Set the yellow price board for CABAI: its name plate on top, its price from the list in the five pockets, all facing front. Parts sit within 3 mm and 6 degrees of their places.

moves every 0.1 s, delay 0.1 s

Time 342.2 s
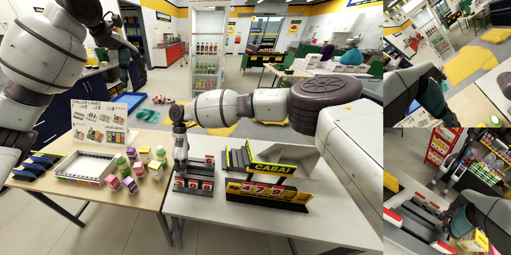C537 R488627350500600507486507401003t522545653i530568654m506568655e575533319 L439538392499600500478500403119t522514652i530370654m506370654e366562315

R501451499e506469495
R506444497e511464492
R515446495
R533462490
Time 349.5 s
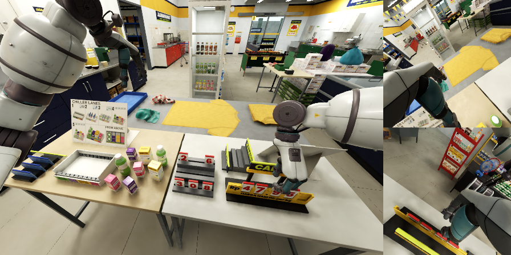C537 R574611319503599515491515402021t522537653i529579654m506579654e646519266 L439539392499600500478500403119t522514652i530370654m506370654e366562315

R440502511e467500545
R439501513499501502500e464497543
R439500513498501502500
R439500513
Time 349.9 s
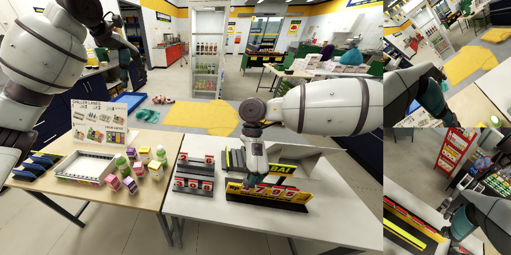C537 R548610325502599512490512401021t522537653i529579654m506579654e631518285 L439538392499600500478500403119t522514652i530370654m506370654e366562315

R439501512499501501500
R439501513499501501500e456503536
R439501513499501501500e453502534
R440504512499501501500e453505531
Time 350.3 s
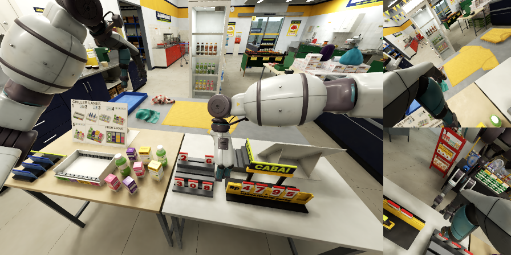C537 R522611330503599510488510401021t522537653i529579654m506579654e611519302 L439538392499600500478500403119t522514652i530370654m506370654e366562316

R448513510499501502500
R459523509499501502500
R474531506499501501500
R486534503499501501500
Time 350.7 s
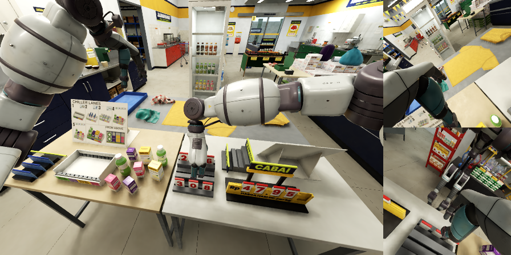C537 R505619333502600507487507401021t522537653i529579654m506579654e596526311 L439538392499600500478500403119t522514652i530370654m506370654e366562315

R495530501
R499522500
R500511500
R499504500
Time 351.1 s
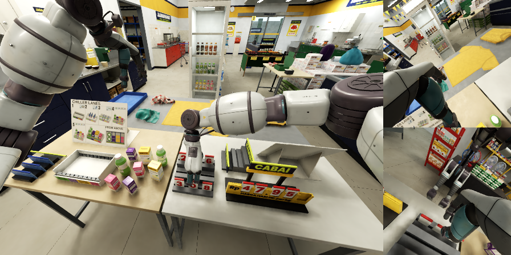C537 R503629334501600507486507401021t522537653i529579654m506579654e594532313 L439538392499600500478500403119t522514652i530370654m506370654e366562315

hold
hold
R498507500
R497513500
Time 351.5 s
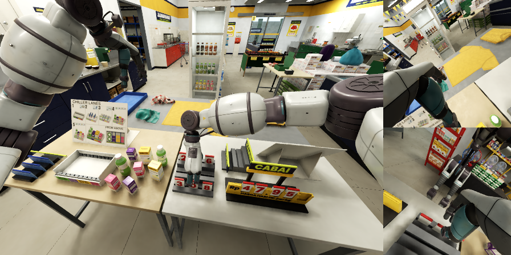C537 R502630334501600507486507401021t522537653i529579654m506579654e594533313 L439538392499600500478500403119t522514652i530370654m506370654e366562316

R497517500
R498517501e496507502
R499516500e496506502
R499513499
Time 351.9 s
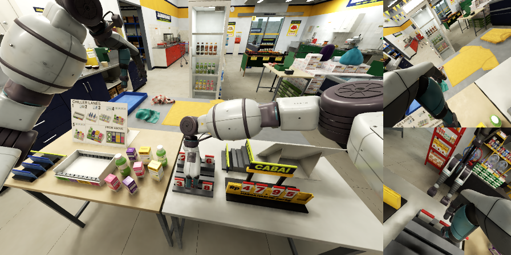C537 R501637334501600507486507401021t522537653i529579654m506579654e592537314 L439538392499600500478500403119t522514652i530370654m506370654e366562315

R500508499
hold
hold
hold
Rt500502500i501497500m500497500
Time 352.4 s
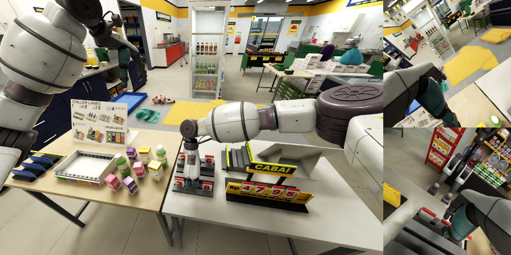C537 R501639334501600507486507401021t522537653i529579654m506579654e591538314 L439538392499600500478500403119t522514652i530370654m506370654e366562316

Rt500504500i501495500m500495500
Ri500495500m500495500
Rt500503500i500495500m500495500
Rt500503500i500495500m500495500
Rt500503500i500495500m500495500
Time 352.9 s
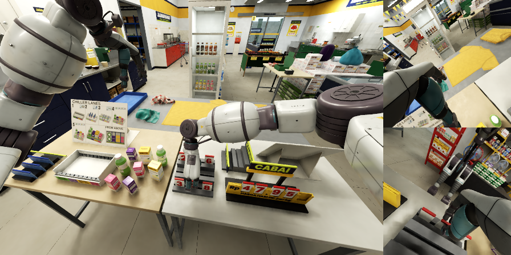C537 R501639334501600507486507401011t522541653i530573655m506573655e591538314 L439538392499600500478500403119t522514652i530370654m506370654e366562315

Rt500503500i500495500m500495500
Rt499503500i500495500m500495500
Rt500502499i500498499m500499499
Rt501509497i500495497m500498498
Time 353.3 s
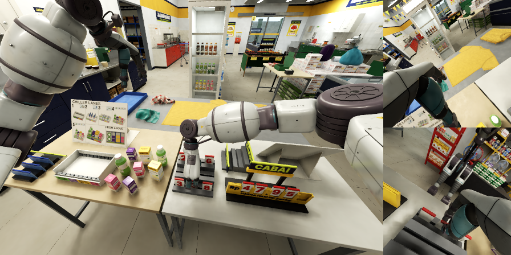C537 R501639334501600507486507401005t522542653i530568655m506568655e591538314 L439538392499600500478500403119t522514652i530370654m506370654e366562315

Rt501515495i499492496m501497497
Rt501516495i499491496m501496498
R500494500
R500484500i500490497m500495498
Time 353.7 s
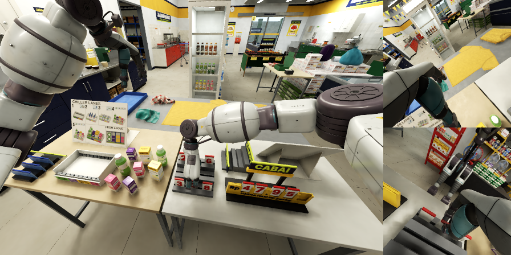C537 R501639333501600507486507401003t522544652i529568654m506568654e592537314 L439538392499600500478500403119t522514652i530370654m506370654e366562315

R500470501
R500456500
R501446500
R504441499499500500500e507465492
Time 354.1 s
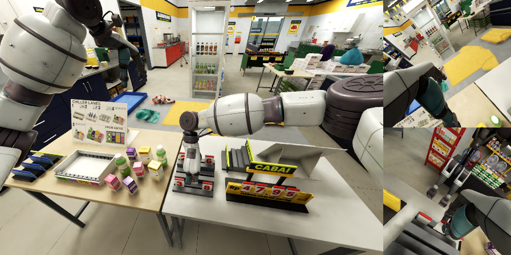C537 R501623334501600507486507401003t522545652i530568655m506569654e594527312 L439538392499600500478500403119t522514652i530370654m506370654e366562315

R514444497
R531452495
R547469492498500500500
R559486490
